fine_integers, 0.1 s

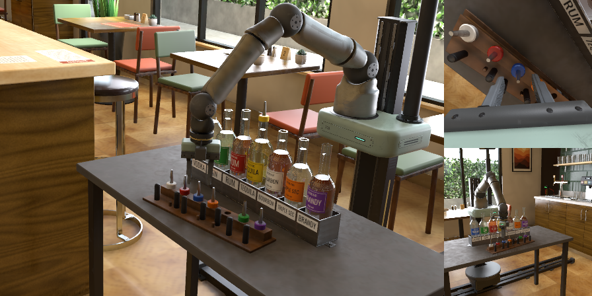R 658 -48 98, 0 0 -100, -79 61 0, 47. Base. Camera 1641 1233 749, -60 -73 -32, -78 62 6
65848,-4828,9764,13858,-28162,37,4741,0,0,0

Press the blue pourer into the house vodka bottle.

65776,-4757,6964,13865,-28169,45,4742,-1,-11,0
